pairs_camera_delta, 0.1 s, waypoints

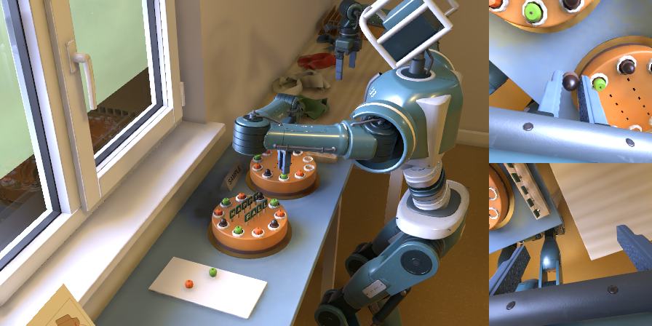R 346 -318 2020, 1 86 51, 50 -45 74, 110. L 120 13 1787, 0 86 51, -35 -48 80, 21. Base. Camera 1070, -1 -86 -51

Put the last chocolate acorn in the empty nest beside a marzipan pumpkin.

R: position x=+0 y=+0 z=-1 rotation rx=+0.0 ry=+0.0 rz=+0.0 | L: position x=+30 y=-26 z=+43 rotation rx=+0.3 ry=+0.0 rz=+0.0 grip=-2 | base forward=-1 left=+0 turn_left=+0.0
